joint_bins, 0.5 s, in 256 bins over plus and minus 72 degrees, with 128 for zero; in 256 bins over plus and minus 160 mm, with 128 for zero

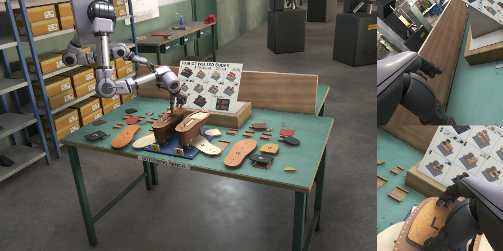R joints -14 15 114 45 -75 -37, 352 -227 144, -11 14 -98, 71 70 2, 69, tips 15 6 125, 24 85 125, 5 94 125, -12 41 59, -27 39 53. L joints -38 15 135 10 -50 0, 306 289 220, 16 0 -99, -97 18 -16, 96, tips 15 12 123, 26 -103 125, 5 -106 125, -16 -106 122, -40 -102 103. Torso joints 662. Base. Camera -141 -2007 837, 27 87 -40, 94 -33 -7

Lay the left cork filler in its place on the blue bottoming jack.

128 128 125 129 130 126 144 128 128 128 128 128 128 128 128 128 128 128 128 128 128 128 128 128 128 128 128 128 255 128 128 128 128 128 128 128 128 128 128 128 128 128 128 128 128 128 128 128
